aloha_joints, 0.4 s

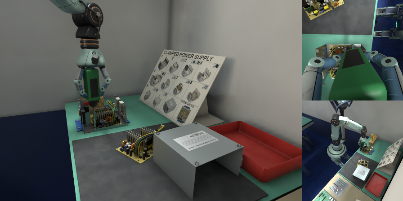R joints -31 0 114 -12 61 -115, 331 162 138, -3 -11 -99, -88 47 -2, 35, tips 0 -27 145, 28 16 146, -11 13 141. Torso joints 93. Base. Camera 247 -522 330, 39 87 -31, 91 -41 1
[-0.540, -0.005, 1.983, -0.218, 1.065, -2.003, 0.25, 0.000, -0.027, 0.145, 0.028, 0.016, 0.146, -0.011, 0.013, 0.141, 0.093, 0.000, 0.000, 0.000]

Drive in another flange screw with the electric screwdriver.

[-0.536, -0.003, 1.984, -0.216, 1.072, -2.004, 0.14, 0.000, 0.002, 0.130, -0.012, -0.001, 0.122, 0.007, -0.009, 0.125, 0.092, 0.000, 0.000, 0.000]
